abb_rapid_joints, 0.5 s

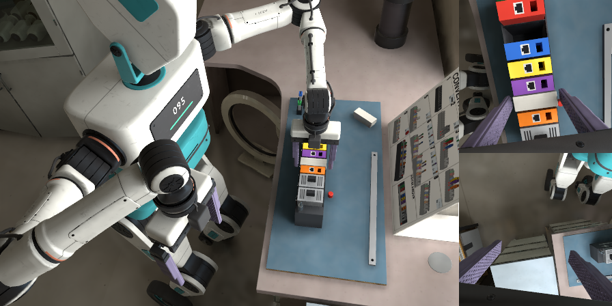R joints 139 57 -105 107 -56 108 -127, 360 -275 412, 0 0 -100, 0 100 0, 128. L joints 95 49 -109 114 87 -75 -8, 411 212 104, 0 0 -100, 95 31 0, 89. Torso joints 308. Base. Camera 658 -513 1138, -38 50 -78, 87 48 -11
T_ROB_R: MoveAbsJ [139.3,56.7,-104.5,107.3,-56.1,107.7,-127.3], vmax, fine, tool0;
T_ROB_R: g_MoveTo 128.0;
T_ROB_L: MoveAbsJ [94.7,49.3,-108.8,113.6,86.6,-74.8,-7.6], vmax, fine, tool0;
T_ROB_L: g_MoveTo 88.9;
Set_torso [308.4];
Set_base [0.0,0.0,0.0];

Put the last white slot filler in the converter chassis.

T_ROB_R: MoveAbsJ [139.2,56.6,-104.5,107.4,-56.1,107.7,-127.3], vmax, fine, tool0;
T_ROB_L: MoveAbsJ [98.3,53.3,-106.5,113.8,90.5,-79.0,-14.9], vmax, fine, tool0;
T_ROB_L: g_MoveTo 91.9;
Set_base [-0.1,0.1,0.0];
